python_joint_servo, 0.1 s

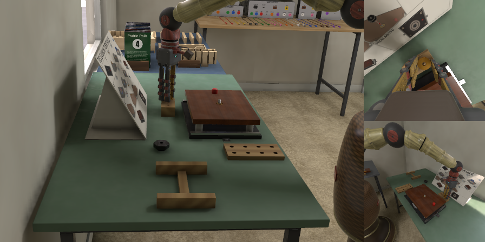R joints 13 55 11 50 0 63 0, 813 -178 63, 1 0 -100, -22 -98 0, 38. Torso joints 184. Base. Camera 381 1252 577, 23 -89 -38, -96 -27 4
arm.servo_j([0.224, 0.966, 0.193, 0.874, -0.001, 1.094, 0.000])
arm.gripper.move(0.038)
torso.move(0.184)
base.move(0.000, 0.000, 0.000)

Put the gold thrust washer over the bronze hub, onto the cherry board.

arm.servo_j([0.225, 0.937, 0.187, 0.885, 0.000, 1.118, -0.002])
arm.gripper.move(0.030)
